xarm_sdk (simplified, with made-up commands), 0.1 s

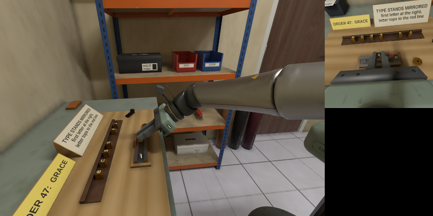R 689 -137 77, 81 0 -59, 1 -100 0, 13. Camera 653 271 376, -8 -89 -44, -99 10 -2
arm.set_servo_cartesian([688.7, -136.9, 77.0, -179.9, -54.1, 0.2])
arm.set_gripper_position(103)

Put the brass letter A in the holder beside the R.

arm.set_servo_cartesian([688.7, -135.9, 69.5, -179.9, -54.2, 0.1])
arm.set_gripper_position(72)
